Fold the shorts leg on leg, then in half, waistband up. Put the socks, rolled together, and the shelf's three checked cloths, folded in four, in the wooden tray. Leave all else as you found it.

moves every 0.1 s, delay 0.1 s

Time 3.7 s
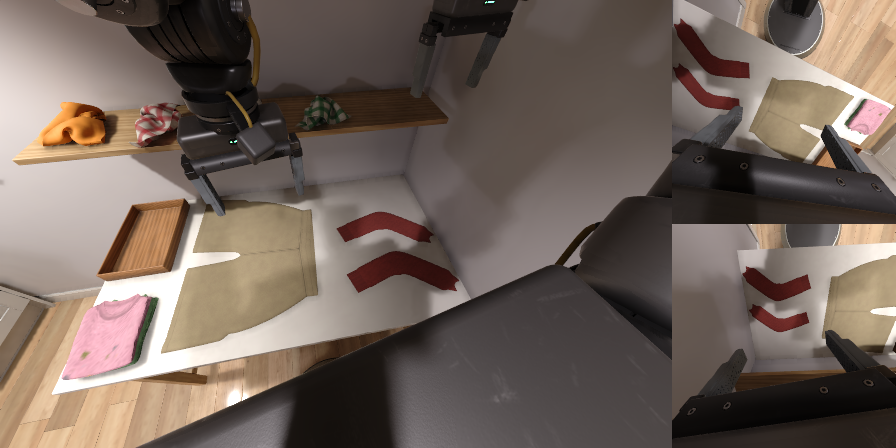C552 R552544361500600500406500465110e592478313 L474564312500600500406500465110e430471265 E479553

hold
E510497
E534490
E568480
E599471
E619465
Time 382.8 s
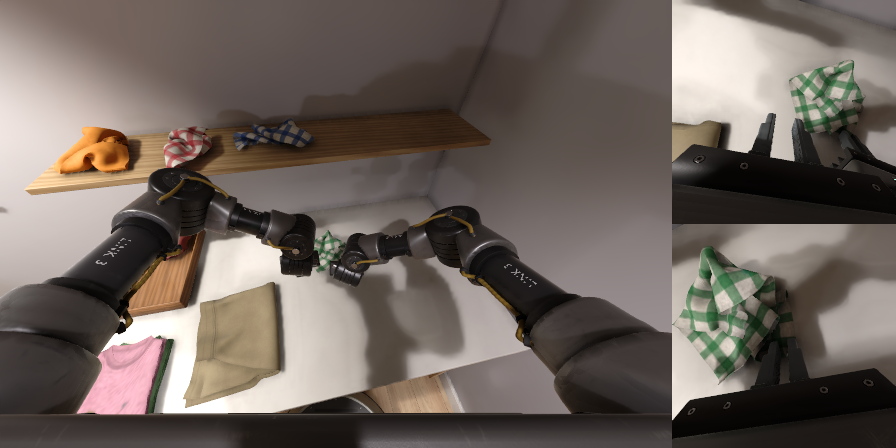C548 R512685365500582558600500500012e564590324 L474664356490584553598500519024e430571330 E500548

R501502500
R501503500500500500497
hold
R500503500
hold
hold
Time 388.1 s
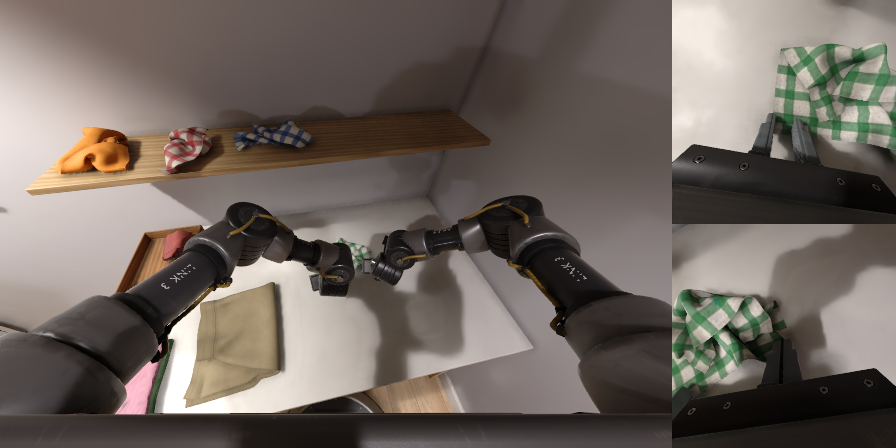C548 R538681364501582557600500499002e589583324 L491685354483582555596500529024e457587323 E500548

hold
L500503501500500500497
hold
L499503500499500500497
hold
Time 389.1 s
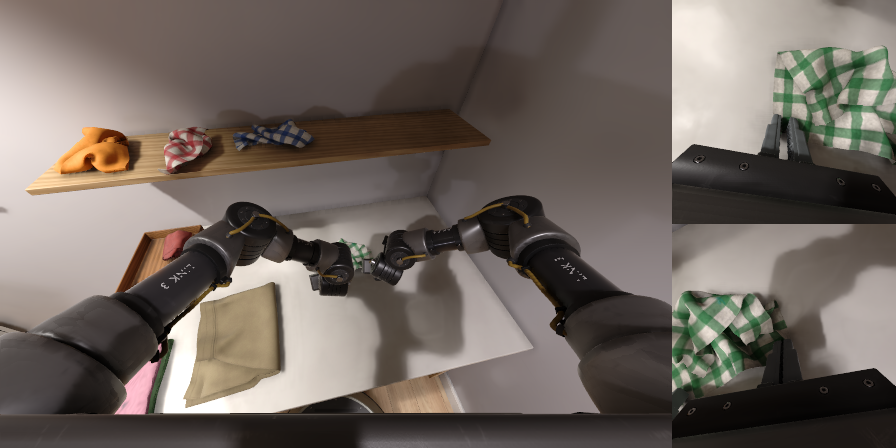C548 R538681364501582557600500499002e589583324 L491685354483582555596500529010e457587323 E500548

hold
L500503500499499499497
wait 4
L499503500500500500508
L499503500500500500504
R499497500 L498499499499500500500
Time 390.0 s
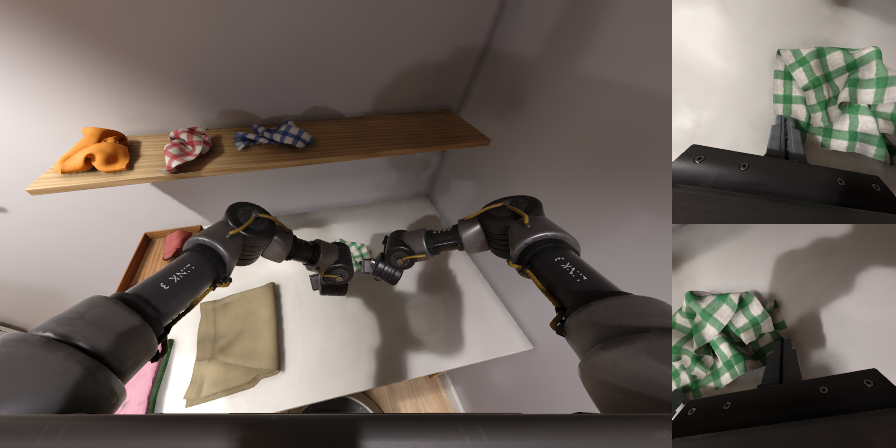C548 R538681364501582557600500499002e589583324 L491685354484582555596500529002e457587323 E500548

R499491500499500500500 L497493499
R498485499 L496486500499501500500
R497480498499499500500e500486504 L495479499499501500500
R497478497498498500500 L494476497
R497477497 L493476497499500500500
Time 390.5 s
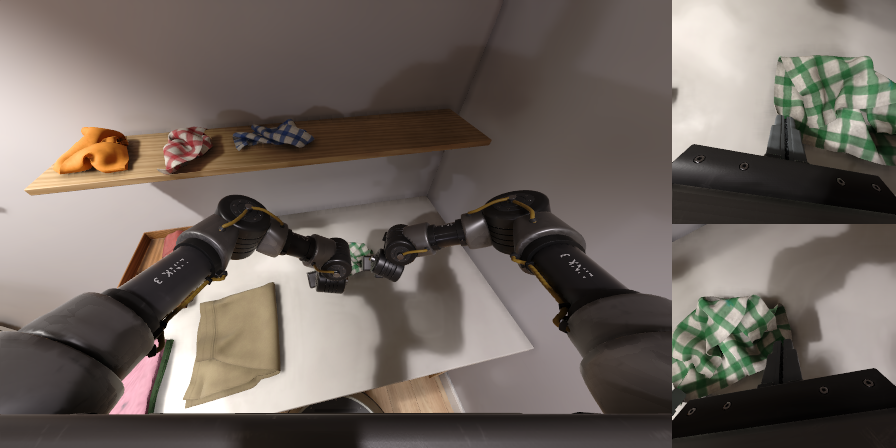C548 R537674363500583556600500500002e591577325 L490678353484583554596500528002e453581326 E500548

R497478496498499499500 L493477498498501500500
R496478496498499499500 L494477498
R496478496498498500500 L494477497498500500500e495478506
R496478495497498500500 L494477496498500499500e499471506
R497478495 L494477496498501499500e499467506
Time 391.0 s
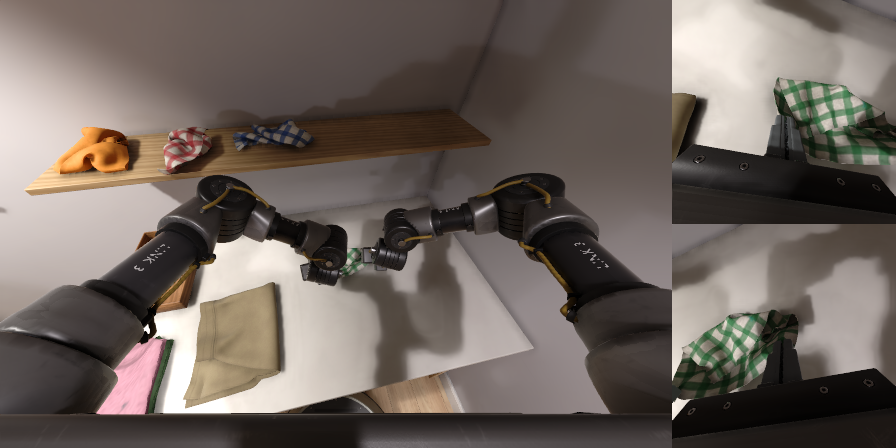C548 R536662361499585553600500503002e591569327 L486666352486584552596500527002e449569329 E500548

R496479494498499500500 L494478494497501500500e500469504
R496479493497498500500 L494477494497500500500e498472503
R496479493497498499500 L494477493497500500500e498472502
R496478493497499499500 L495477492497501499500e498468502
R496479492497499500500 L495478492497501499500e497471501
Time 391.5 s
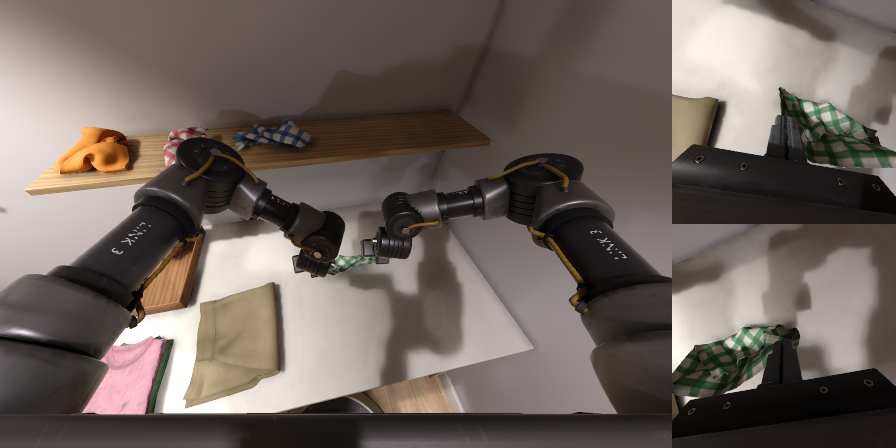C548 R534651358498587549600500505002e590562328 L483654349487587548597500526002e448556331 E500548

R496479491497499500500 L495478491497501500500e495477500
R497479491497498500500 L495477490497500500500e495475499
R497479491e496477501 L496477491497500499500e500469497
R497480491497499499500e493470501 L497478491497501499500e498470496
R498480491497499499500e494472500 L497479490497501500500
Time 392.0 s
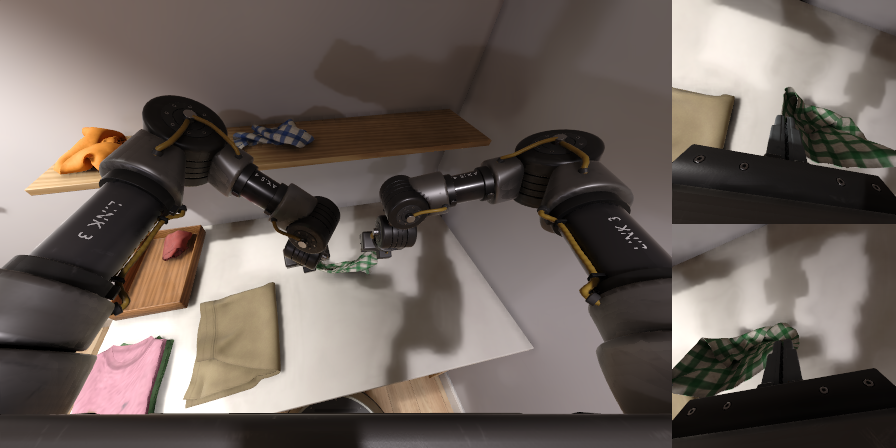C548 R532640353496589545600500508002e589551329 L481642344489589544597500525002e446540330 E500548

R498480490497499500500e497478499 L496479490497500500500
R498481489496499500500e497477498 L497479490497500499500
R499481489496499499500e495471497 L498479489496501499500
R499480488496499499500e496471496 L499479487496501499500
R499480487496499500500e499476495 L499479486496500499500
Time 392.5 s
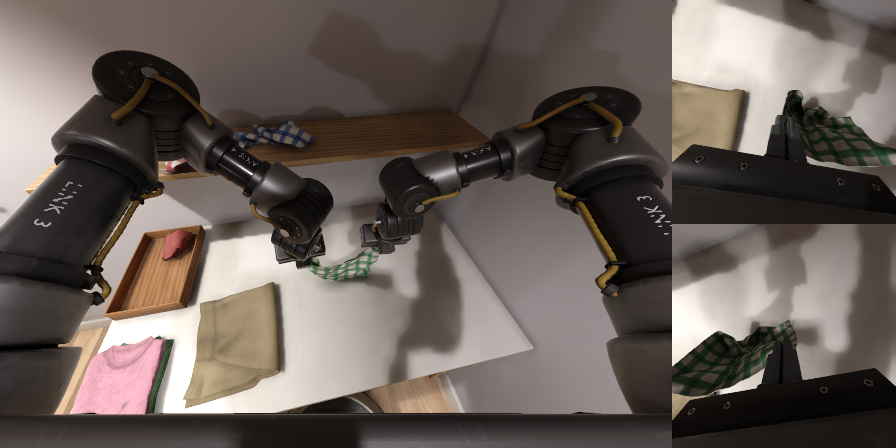C548 R531628347496592539600500509002e586534328 L479629338491592538597500523002e441527328 E500548

R500480487497499500500e501481496 L499479486497500499500e497476492
R500481487497499499500 L500479486497500500500e501470490
R501481486496499499500e499479494 L500480485496501500500e500472489
R500481485496499500500e499474492 L500480485496501499500
R500484488497499500500e499476492 L500483487497500499500
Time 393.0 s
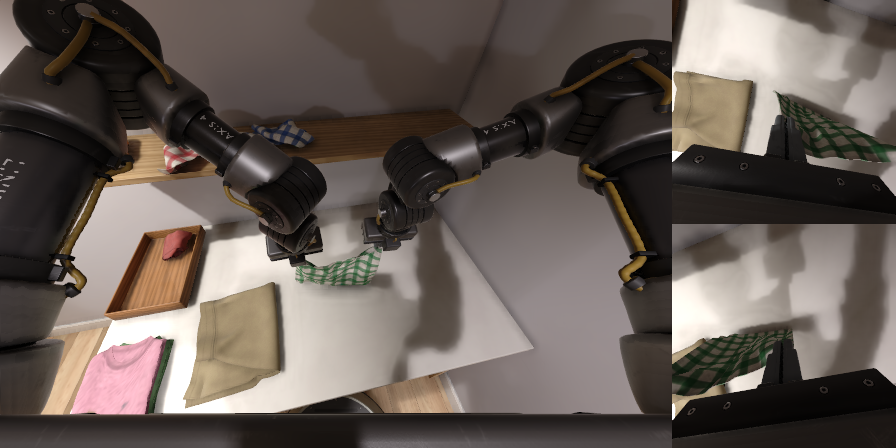C548 R531617340496594533599500511002e586522324 L479618330492594533598500522002e439513323 E500548

R500489491 L500488490497500500500
R500494495498500500500 L500494495
L501497499
hold
L500500500
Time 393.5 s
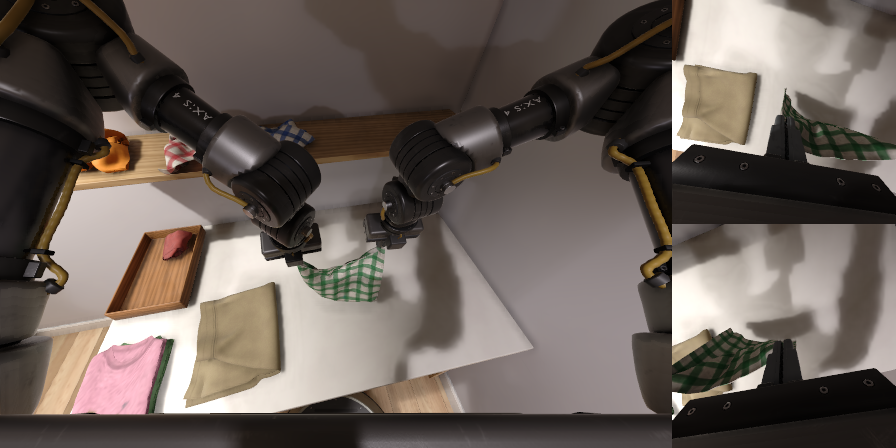C548 R531613337496595530599500512002e586518323 L479614327493595530598500522002e439510322 E500548

hold
hold
R500500499
R499500499 L500500500
hold
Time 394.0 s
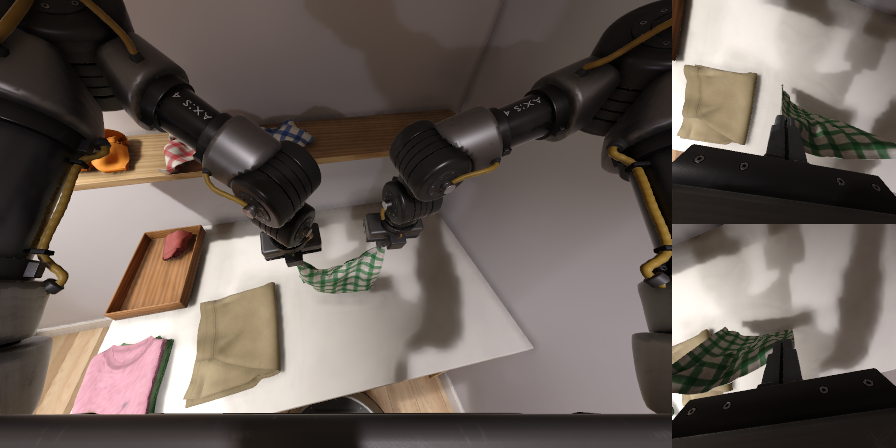C548 R531613337496595530599500512002e586518323 L479614327493595530598501522002e439510322 E500548

hold
hold
hold
hold
hold
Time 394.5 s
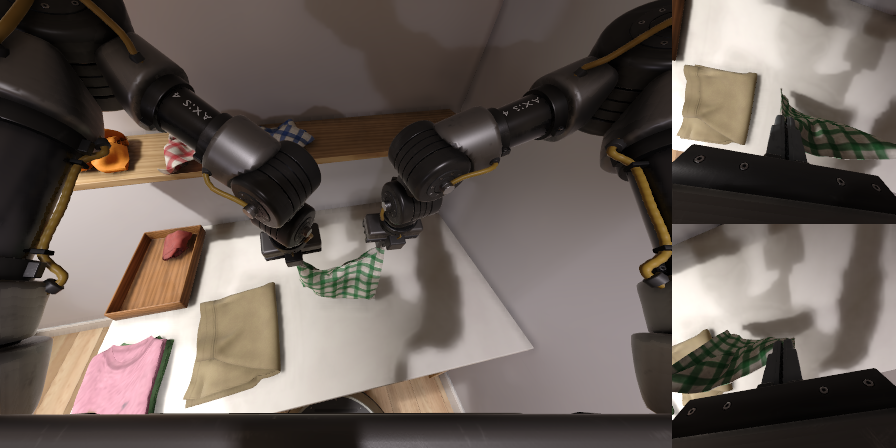C548 R531613337496595530599500512002e586518323 L479614327493595530598501522002e439510322 E500548

hold
hold
hold
hold
hold
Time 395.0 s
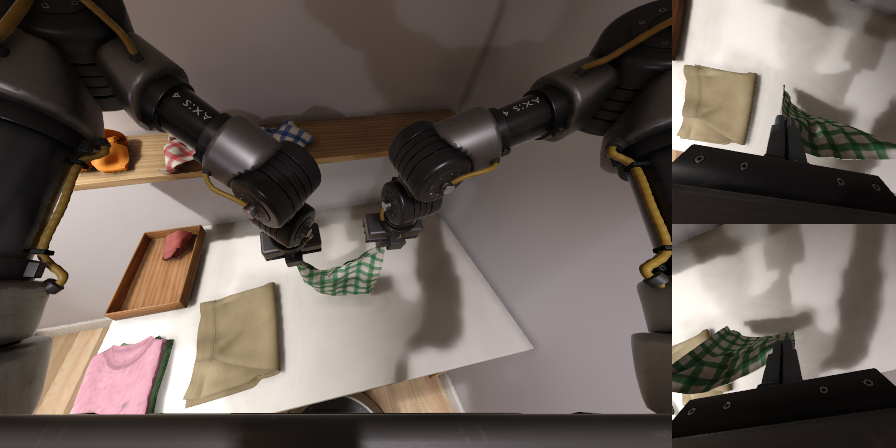C548 R531613337496595530599500512002e586518323 L479614327493595530598501522002e439510322 E500548

hold
hold
hold
hold
hold
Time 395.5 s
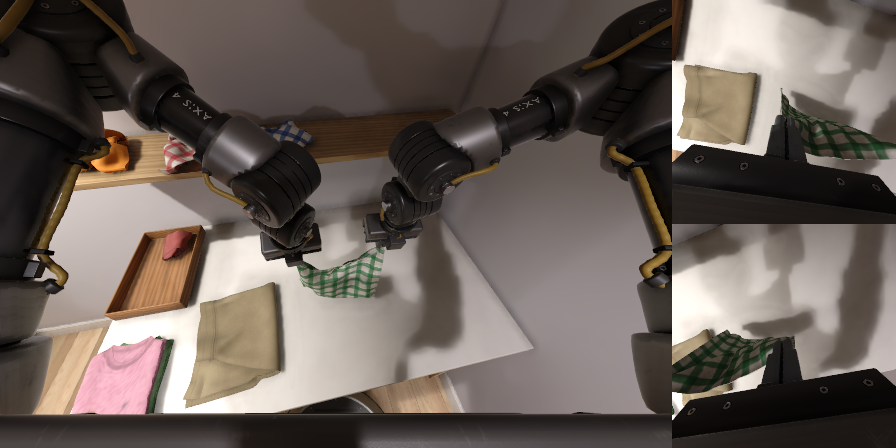C548 R531613337496595530599500512002e586518323 L479614327493595530598501522002e439510322 E500548

hold
hold
hold
hold
hold
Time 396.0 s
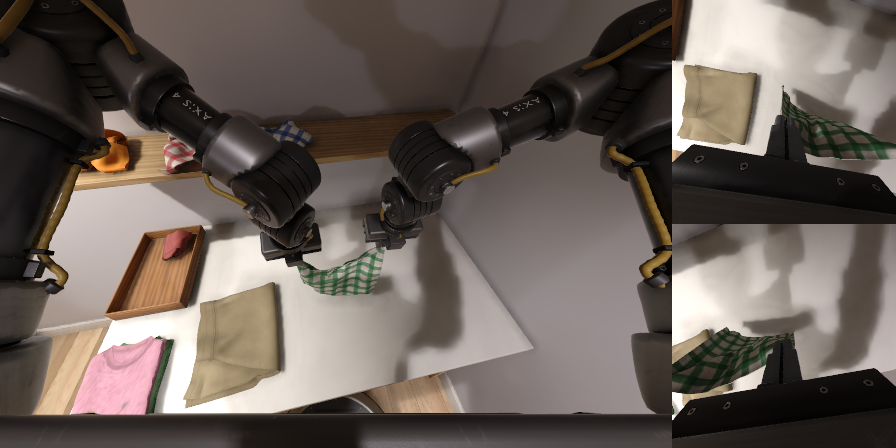C548 R531613337496595530599500512002e586518323 L479614327493595530598501522002e439510322 E500548

hold
hold
hold
hold
hold
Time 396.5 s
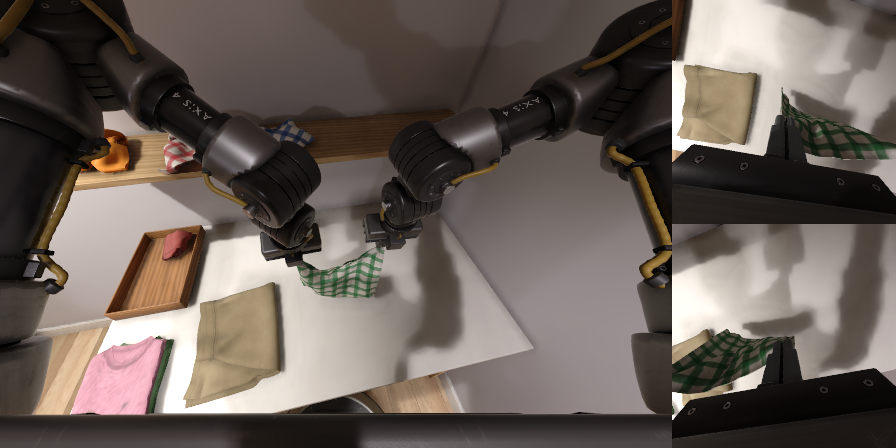C548 R531613337496595530599500512002e586518323 L479614327493595530598501522002e439510322 E500548

hold
hold
hold
hold
hold
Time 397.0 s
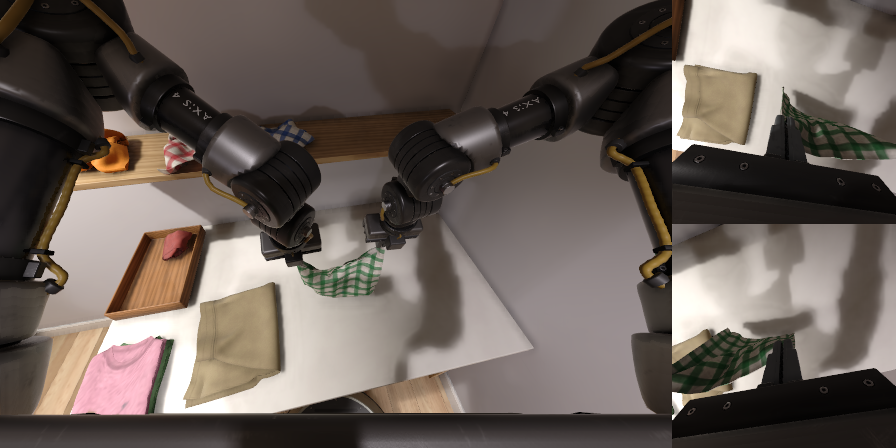C548 R531613337496595530599500512002e586518323 L479614327493595530598501522002e439510322 E500548

hold
hold
hold
hold
hold
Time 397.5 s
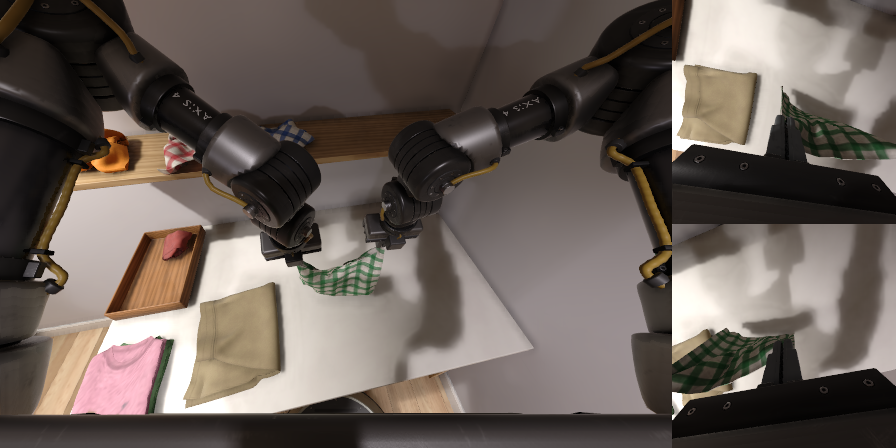C548 R531613337496595530599500512002e586518323 L479614327493595530598501522002e439510322 E500548

hold
hold
hold
hold
hold
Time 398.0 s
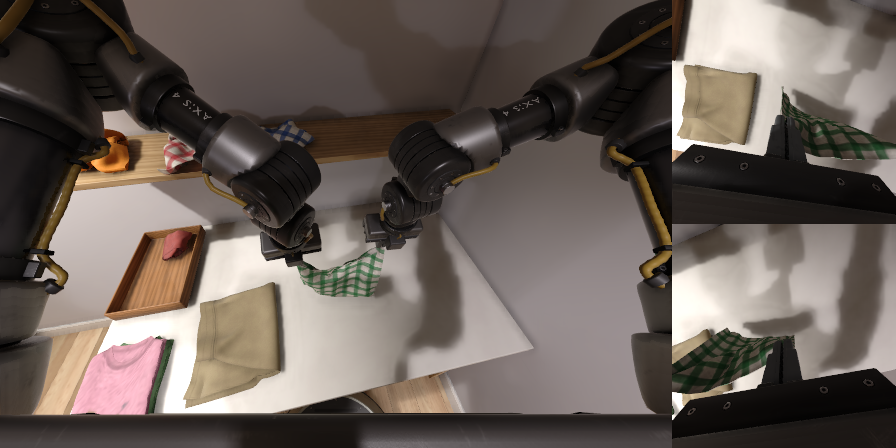C548 R531613337496595530599500512002e586518323 L479614327493595530598501522002e439510322 E500548

hold
R501500499 L499500499
R502500499 L498500499
R502500499 L498500499
R503501499 L498500498
R504501499 L497501498
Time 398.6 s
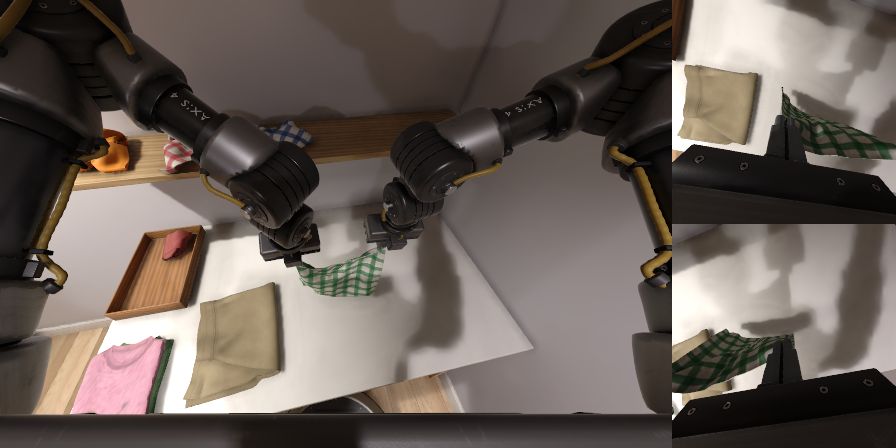C548 R532613336496595530599500511002e587518323 L478614326493595530598501522002e438510322 E500548

R504501499 L497501498
R503501499501500500500 L497500498500500499500
R503501499 L497500497
R504501499 L497500497
R504501500 L497500498501499500500
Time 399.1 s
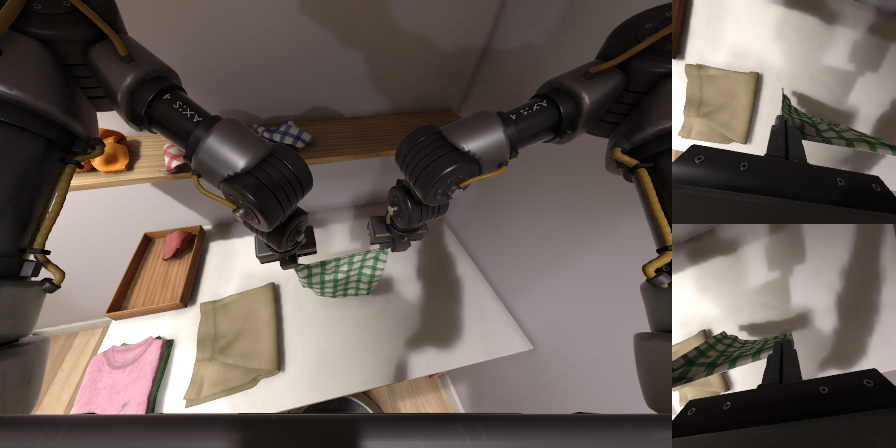C548 R533614336496595531599500512002e588519323 L477614325494595530598499522002e437510322 E500548

R499500500 L501500500500500500500
R498499500
hold
hold
hold
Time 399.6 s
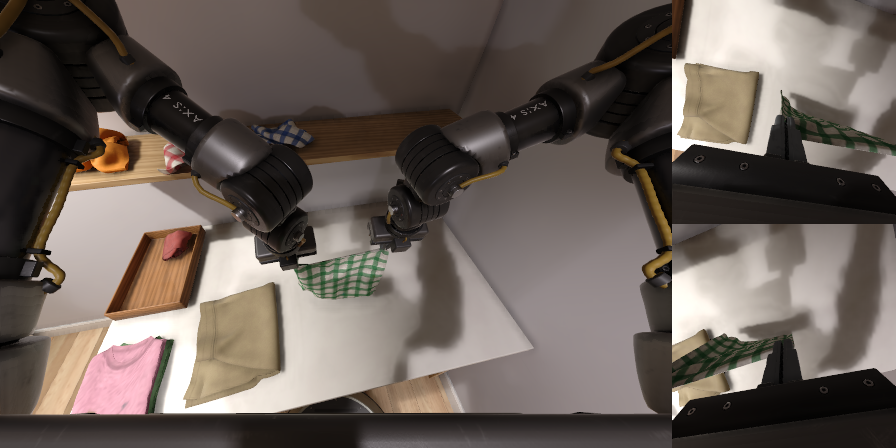C548 R533614336496595531599500512002e588519323 L477614325494595530598499522002e437510322 E500548

hold
hold
hold
hold
hold
